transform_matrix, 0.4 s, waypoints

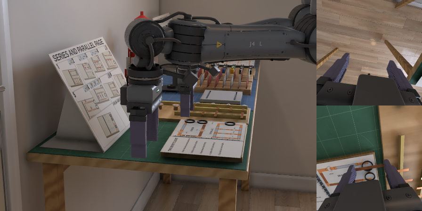R 433 -178 57, 0 0 -100, -1 -100 0, 70. L 429 420 146, 0 0 -100, 0 -100 0, 94. Base. Camera 214 1330 466, 20 -95 -25, -98 -20 0
right matrix: 1.000 -0.009 0.000 0.433 -0.009 -1.000 -0.003 -0.178 0.000 0.003 -1.000 0.057; gripper: 0.070
left matrix: 1.000 0.000 0.000 0.429 0.000 -1.000 0.001 0.420 0.000 -0.001 -1.000 0.146; gripper: 0.094
base: 0.000 0.000 0.000

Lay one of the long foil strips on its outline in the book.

right matrix: 1.000 -0.007 0.000 0.433 -0.007 -1.000 0.000 -0.114 0.000 0.000 -1.000 0.047; gripper: 0.068
left matrix: 1.000 0.000 0.000 0.429 0.000 -1.000 0.000 0.419 0.000 0.000 -1.000 0.146
